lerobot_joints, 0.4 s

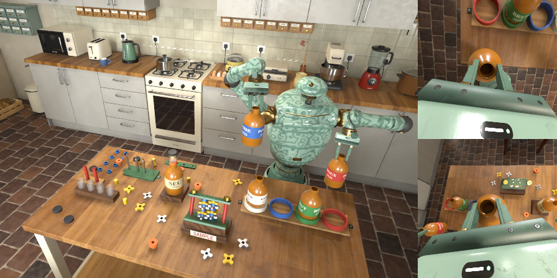R joints 14 133 39 90 151 -95 -129, 488 -354 525, 67 3 -74, 6 -100 2, 38. L joints 126 43 -84 127 -118 106 31, 449 123 248, 35 -13 -93, -36 -93 -1, 37. Torso joints 222. Base. Camera 1657 -518 1106, -84 -4 -54, -5 100 2
{"right_j1.pos": 14.0, "right_j2.pos": 132.7, "right_j3.pos": 39.0, "right_j4.pos": 89.7, "right_j5.pos": 150.9, "right_j6.pos": -95.2, "right_j7.pos": -129.3, "right_grip.pos": 34, "left_j1.pos": 125.6, "left_j2.pos": 43.0, "left_j3.pos": -83.7, "left_j4.pos": 127.1, "left_j5.pos": -117.6, "left_j6.pos": 106.3, "left_j7.pos": 30.9, "left_grip.pos": 34, "t1.pos": 221.7, "forward.pos": 0.0, "left.pos": 0.0, "turn_left.pos": 0.0}

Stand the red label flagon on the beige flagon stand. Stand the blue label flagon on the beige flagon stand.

{"right_j1.pos": 14.5, "right_j2.pos": 132.6, "right_j3.pos": 39.1, "right_j4.pos": 89.8, "right_j5.pos": 150.9, "right_j6.pos": -95.4, "right_j7.pos": -129.2, "right_grip.pos": 0, "left_j1.pos": 126.0, "left_j2.pos": 43.0, "left_j3.pos": -83.4, "left_j4.pos": 127.2, "left_j5.pos": -117.3, "left_j6.pos": 106.7, "left_j7.pos": 30.9, "left_grip.pos": 24, "t1.pos": 222.5, "forward.pos": 29.0, "left.pos": 113.4, "turn_left.pos": -4.8}
